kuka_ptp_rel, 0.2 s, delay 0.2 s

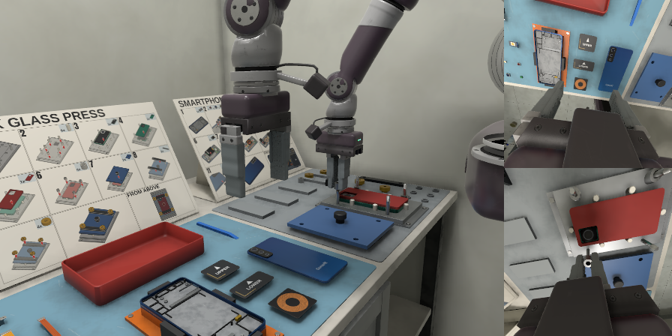R joints -20 27 38 85 0 29 109, 436 -51 66, 1 1 -100, -100 -1 -1, 16. L joints 21 17 10 120 0 32 -20, 369 308 174, 1 0 -100, 2 -100 0, 88. Torso joints 802. Base. Camera 38 686 322, 65 -72 -25, -75 -66 -4

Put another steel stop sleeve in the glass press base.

R: PTP_REL {A1 0.07, A2 1.58, A3 0.52, A4 -0.84, A5 0.02, A6 -1.26, A7 -0.09}
R: GRIP(9.8)
